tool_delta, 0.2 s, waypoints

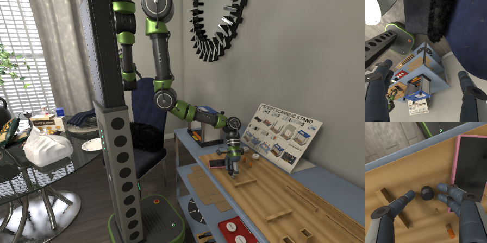R 238 551 759, -1 100 7, -8 -7 99, 44, tips 0 -31 146, 12 30 146, -12 30 146. L -398 190 1562, 30 94 -15, 45 0 89, 126, tips 0 75 145, 12 -74 147, -12 -74 147. Base. Camera 582, -1 34 94, 100 2 0

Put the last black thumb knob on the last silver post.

R500500500500500500491t500505500i500495500m500496501 L500500500 B500500500
